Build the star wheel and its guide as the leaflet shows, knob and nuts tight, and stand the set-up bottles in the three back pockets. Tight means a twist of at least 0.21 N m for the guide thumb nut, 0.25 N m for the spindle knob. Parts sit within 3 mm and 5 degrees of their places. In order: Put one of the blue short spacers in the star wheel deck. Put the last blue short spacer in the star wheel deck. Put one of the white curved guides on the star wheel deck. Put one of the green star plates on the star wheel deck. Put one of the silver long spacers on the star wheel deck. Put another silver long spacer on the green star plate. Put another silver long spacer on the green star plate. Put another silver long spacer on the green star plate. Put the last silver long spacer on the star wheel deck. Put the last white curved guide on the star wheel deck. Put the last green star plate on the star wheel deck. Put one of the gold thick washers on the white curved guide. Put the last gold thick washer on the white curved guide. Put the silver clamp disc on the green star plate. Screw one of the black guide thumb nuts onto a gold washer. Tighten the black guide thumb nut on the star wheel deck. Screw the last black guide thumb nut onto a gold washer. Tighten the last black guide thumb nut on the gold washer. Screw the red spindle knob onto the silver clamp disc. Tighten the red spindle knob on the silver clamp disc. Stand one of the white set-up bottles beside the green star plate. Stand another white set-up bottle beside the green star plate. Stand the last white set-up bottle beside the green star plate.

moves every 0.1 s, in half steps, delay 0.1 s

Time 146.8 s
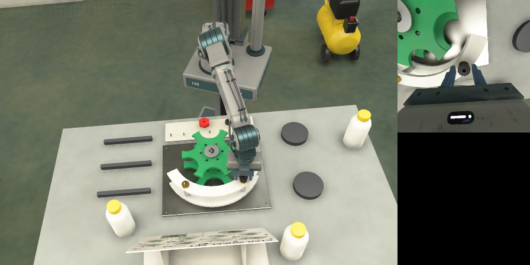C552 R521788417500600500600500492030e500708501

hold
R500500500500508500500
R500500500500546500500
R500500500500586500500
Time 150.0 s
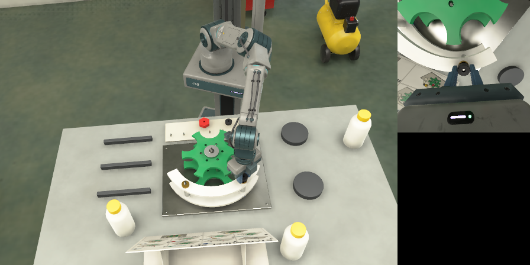C552 R521789417500600500590500544029e535715503

R499498499500566500510
R499500501500524500500
hold
R500500500500492500500
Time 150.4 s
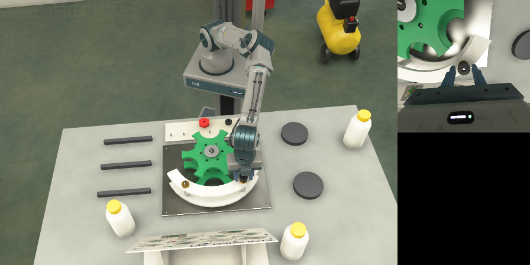C552 R521789417500600500600500506039e536716503

R500500500500454500500
R499500501500414500500
R499500501500392500500e486490500
R500500500500388500500
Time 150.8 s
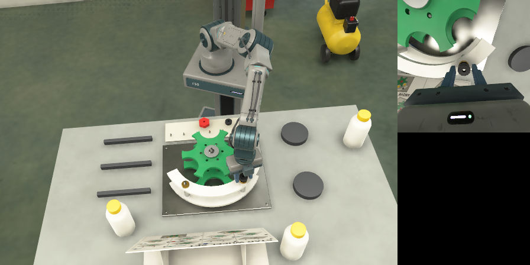C552 R521789418500600500588500547039e534714503

R500500500500390500500
R500498500500390500500
R500498500500390500500
R500500500500390500500
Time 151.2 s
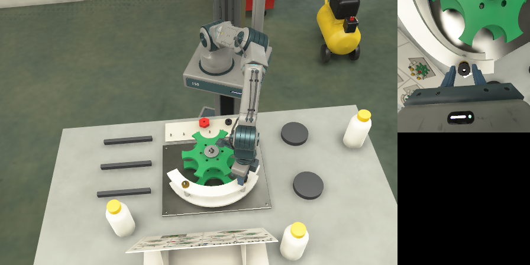C552 R521789417500600500526501597039e529711503

R500500500500390500500
R499500501500390500500
R499500501500390500500e482492499
R500500500500388500500
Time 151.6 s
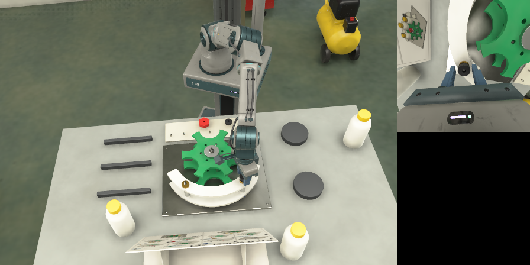C552 R521789417500600499447500585039e525709503

R500498500500388500500
R500498500500390500500
R500500500500390500500
R500500500500390500500
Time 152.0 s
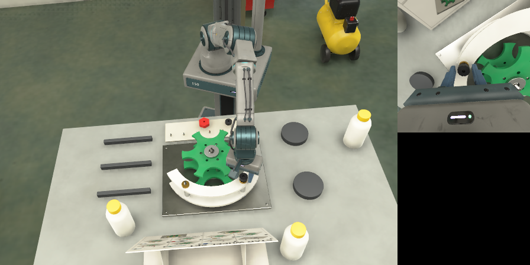C552 R521789417500600499404500529039e521708503

R500500500500390500500
R497500500500390500500
R499500501500390500500e483498497
R500500500500390500500
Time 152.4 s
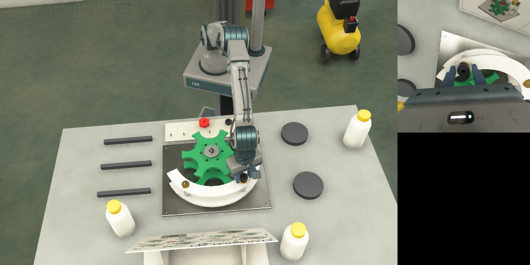C552 R520789417500600499419500442039e515706503

R501500501500390500500
R500500500500390500500
R497500500500390500500
R500500500500388500500
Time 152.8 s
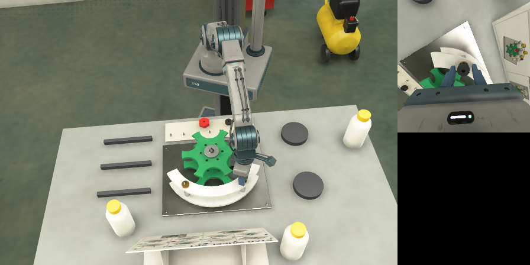C552 R521789417500600499487499401039e509707502

R500500500500388500500
R500500500500390500500
R499500501500390500500
R500500500500390500500
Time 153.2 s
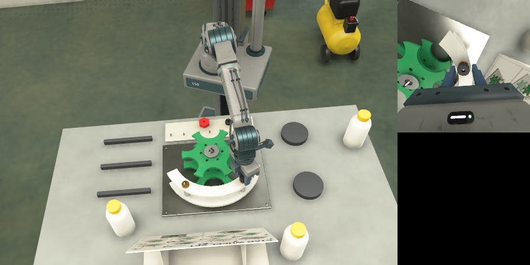C552 R521789417500600500556500417039e505707501

R500500500500390500500
R500500500499398499500e486500497
R499500501500436500500
R501498501500476500500
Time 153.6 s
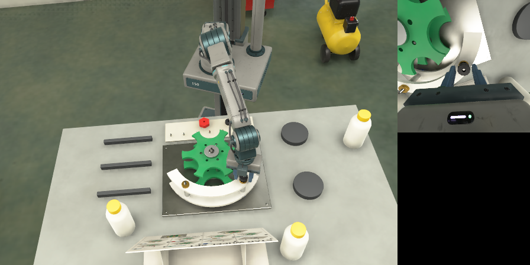C552 R520789417500600499598500482039e501708501

hold
hold
R497500500500500500461
hold
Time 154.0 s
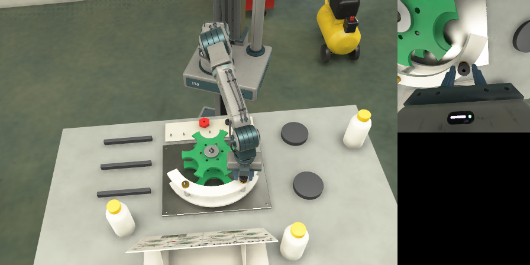C552 R521789417500600499600500493039e501708501

R500500500
hold
hold
hold
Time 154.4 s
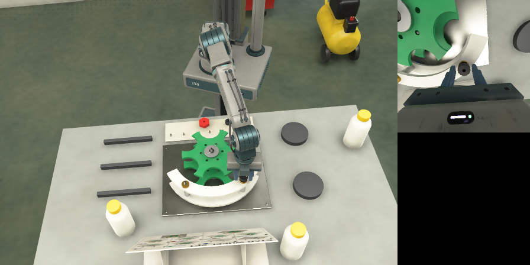C552 R521789417500600499600500493028e501708501

hold
hold
R499500501500508500500
R499500501500546500500
R500500500500586500500
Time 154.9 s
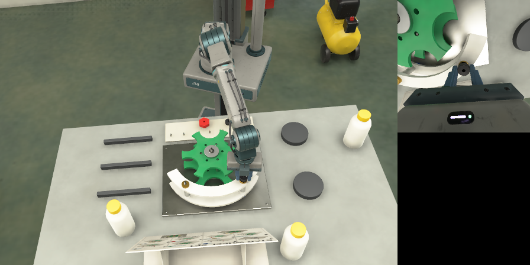C552 R521789417500600499598500479028e502707501

R500500500500608500500
R500500500500612500500
R500500500500610500500
R500500500500610500500
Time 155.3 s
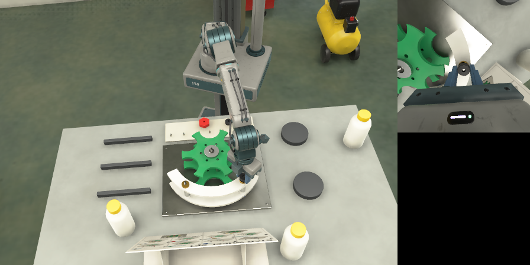C552 R521789417500600499553500415028e506707501

R500500500500610500500
R500500500500610500500
R499500499500610500500
R499500499500612500500
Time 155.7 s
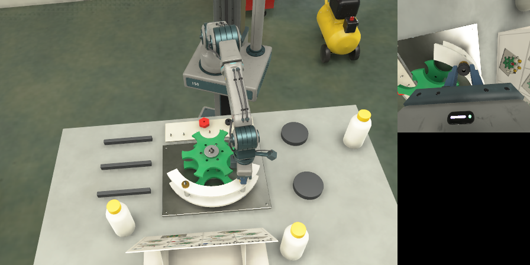C552 R521789417500600499474499403028e511706502

R499500499500612500500
R500500497500610500500
R500500497500610500500
R500500497500610500500e530506501
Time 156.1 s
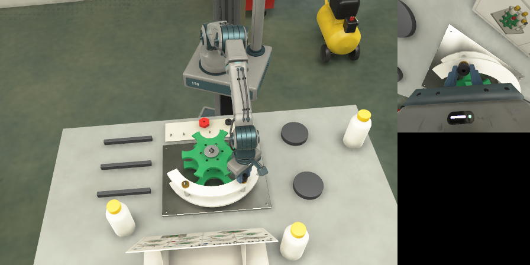C552 R521789418500600499412500453028e516706503

R500500497500610500500
R500500497500610500500
R500500497500612500500
R499500499500612500500
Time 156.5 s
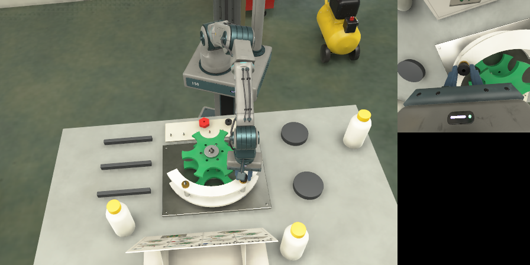C552 R521789418500600499403500522028e520707503

R497500497500610500500
R497500497500610500500
R497500497500610500500
R499500499500612500500e528514500
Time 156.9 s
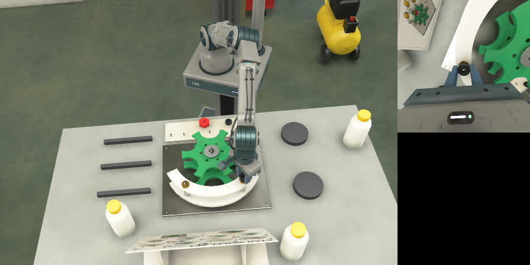C552 R521789418500600500459501591028e526709503

R499500499500612500500
R499500499501610501500
R499500499501610501500
R499500499500610500500
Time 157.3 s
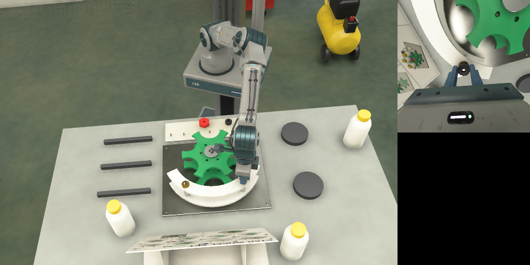C552 R521789417500600500539500592028e531712503

R497500500500610500500
R497500500500612500500
R497500500500612500500
R497500500500602500514
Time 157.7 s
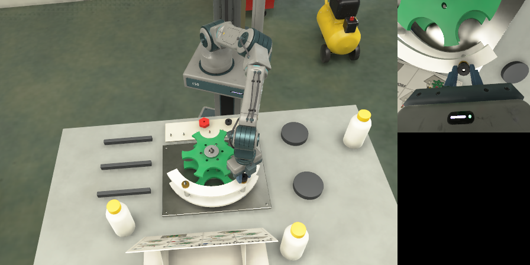C552 R521789417500600499590500544028e534714503

R499500499500564500510
R500500500500524500500
hold
R499500501500492500500e504504499
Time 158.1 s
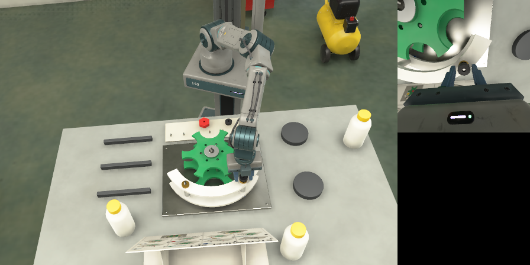C552 R521789417500600499600500506038e536715503

R499500501500454500500
R500500500500414500500
R500498500500394500500
R500498500500390500500
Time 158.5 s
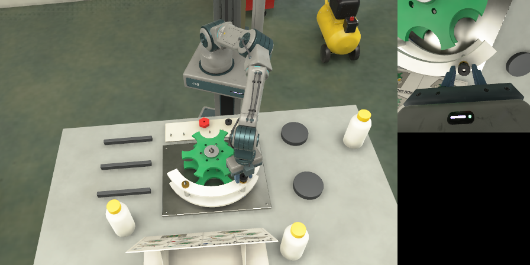C552 R521789417500600499583500555038e534714503

R500500500500388500500
R500500500500388500500
R499500501500390500500
R500500500500390500500e486492500
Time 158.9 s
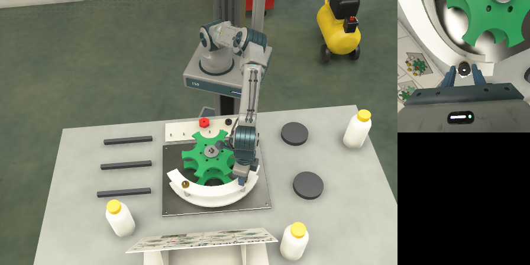C552 R521789417500600500516500599038e529711503

R500498500500390500500
R500500500500390500500
R499500501500390500500
R499500501500390500500
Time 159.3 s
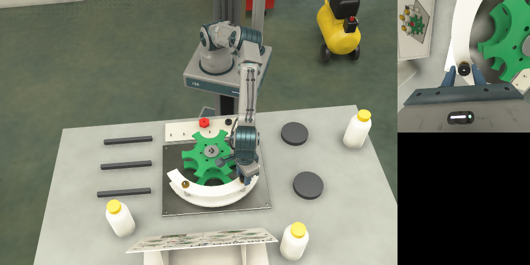C552 R521789417500600499439500579038e525709503

R500498500500390500500
R500498500500390500500
R499500499500388500500
R500500500500388500500
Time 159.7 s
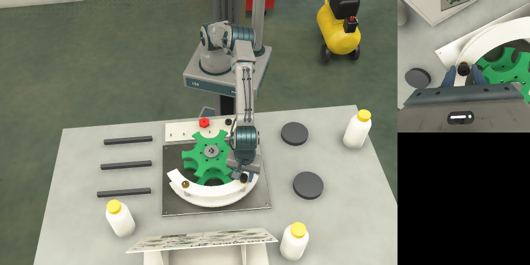C552 R521789417500600499400500509038e519707503

R500500500500390500500
R499500501500390500500e483498497
R499500501500390500500
R501500501500390500500
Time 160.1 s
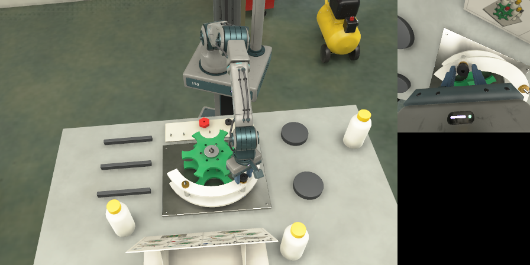C552 R520789417500600499419500441038e516707502

R500500500500390500500
R500500500500390500500
R500500500500390500500
R499500501500390500500
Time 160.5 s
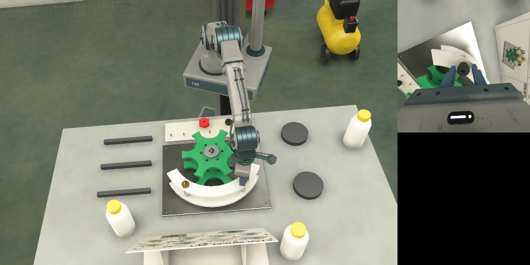C552 R521789417500600499487499401038e511706502

R499500501500390500500
R500500500500390500500
R500500500500390500500
R499500499500390500500e483502497
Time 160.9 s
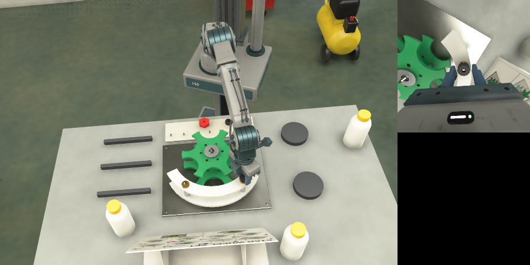C552 R521789417500600500571500430038e504707501

R500500500500390500500
R500498500500396500500
R500500500500434500500
hold
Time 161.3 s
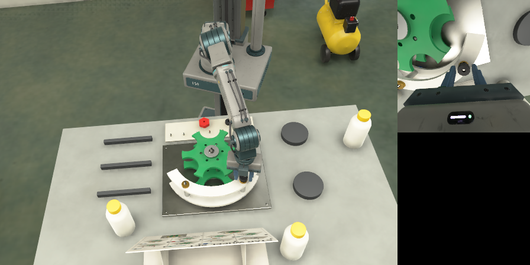C552 R520789417500600499600500491038e501708501

hold
R499500501500500500500
hold
hold
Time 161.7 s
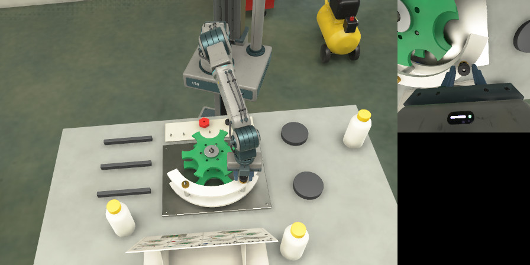C552 R520789417500600499600500493038e501708501

R500500500500500500462
hold
hold
hold
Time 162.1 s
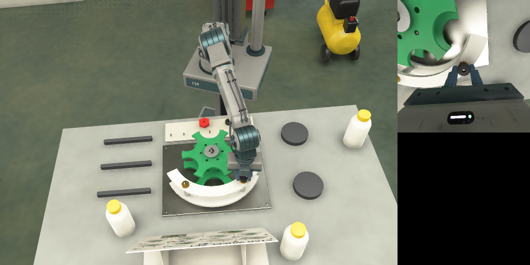C552 R521789417500600499600500493028e501708501

R499500499500508500500
R499500499500546500500
R499500499500588500500
R500500500500608500500
